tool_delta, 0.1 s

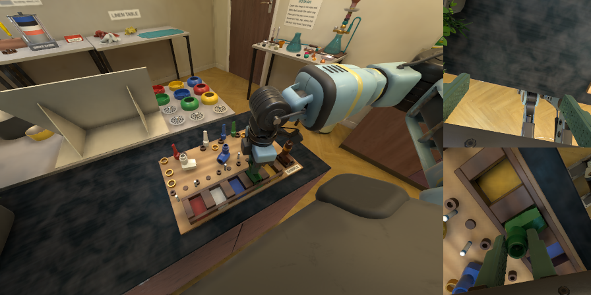R 99 382 268, 0 100 0, 14 0 -99, 25. L -375 205 40, 0 100 0, 88 0 48, 110. Base. Head -29 48. Camera 467, 0 74 67, 100 0 0

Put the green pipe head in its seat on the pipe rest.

R500500501500500500510 L500500500
